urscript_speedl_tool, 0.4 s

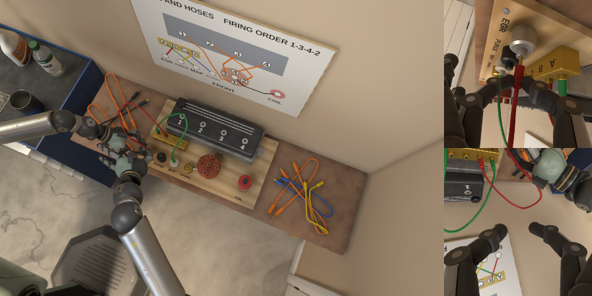R -287 985 296, -16 64 75, -98 -18 -6, 26, tips 0 -23 145, 23 103 129, 0 21 147, -23 102 129. L -319 1210 374, 69 71 -10, 7 7 99, 5, tips 0 12 144, 23 -78 145, 0 -11 147, -23 -78 145. Base. Camera 1309, 0 96 29, 100 0 0

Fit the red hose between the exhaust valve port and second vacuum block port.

speedl(in_tool([0.000, 0.000, 0.000, 0.00, 0.00, 0.00]), a=5) # right
rq_move(203) # right
set_thumb([0.000, 0.000, 0.000]) # right
set_index([0.000, 0.000, 0.000]) # right
set_middle([0.000, 0.000, 0.000]) # right
set_ring([0.000, 0.000, 0.000]) # right
speedl(in_tool([0.011, 0.001, 0.010, 0.00, 0.00, 0.00]), a=5) # left
rq_move(255) # left
set_thumb([0.000, -0.005, -0.005]) # left
set_index([0.000, 0.000, 0.000]) # left
set_middle([0.000, 0.007, -0.007]) # left
set_ring([0.000, 0.000, 0.000]) # left
set_base([0.000, 0.000, 0.000])
